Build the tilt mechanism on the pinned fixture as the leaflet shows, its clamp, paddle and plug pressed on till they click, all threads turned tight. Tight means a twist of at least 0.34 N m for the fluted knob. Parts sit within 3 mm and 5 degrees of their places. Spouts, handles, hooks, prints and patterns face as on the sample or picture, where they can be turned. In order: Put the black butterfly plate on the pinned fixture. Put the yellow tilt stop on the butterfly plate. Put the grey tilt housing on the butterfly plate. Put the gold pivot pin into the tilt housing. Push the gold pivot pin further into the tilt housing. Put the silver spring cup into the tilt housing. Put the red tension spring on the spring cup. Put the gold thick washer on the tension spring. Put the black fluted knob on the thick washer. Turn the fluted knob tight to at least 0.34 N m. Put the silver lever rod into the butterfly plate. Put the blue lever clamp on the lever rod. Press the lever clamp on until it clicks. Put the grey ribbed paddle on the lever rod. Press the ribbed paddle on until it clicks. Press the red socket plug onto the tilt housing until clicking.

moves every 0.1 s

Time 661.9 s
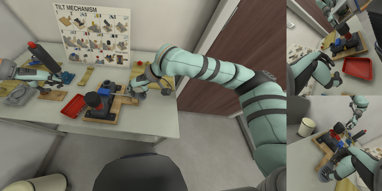C559 R497592307501600500401501512028t513517605i520558605m505558605e591561297 L412585307500600500412500452010t514477590i515444591m505464562e368533228 E494542

R499499500t500504500i500495500m500495500e496506501
R499499499t500505500i500495500m500495500
R499499499t500505500i500494500m500495500
R499498499t499505500i500494500m500495500
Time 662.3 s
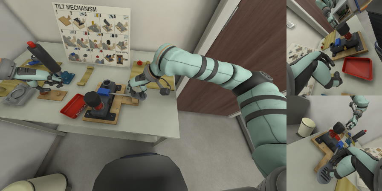C559 R496592307501600500401501512017t513522605i520551606m505552605e590562297 L412585307500600500412500452010t514477590i515444591m505464562e368533228 E494542

R499499499t499505500i500494500m500495500
R499499499t500505500m500496500
R499499499t500505500m500497500
Rt500505500
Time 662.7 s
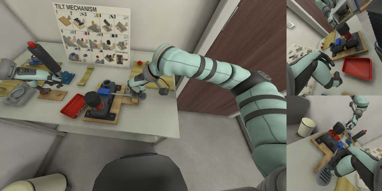C559 R495592307501600500401501512006t513528605i520546606m505547605e589562298 L412585307500600500412500452010t514477590i515444591m505464562e369533228 E494542

R500501499t500505499i499498499m500498499
R500504499t501515494i498493497m500493496
R501507499t503523489i497489495m499489494
R501508500t502518493i498493497m499492497
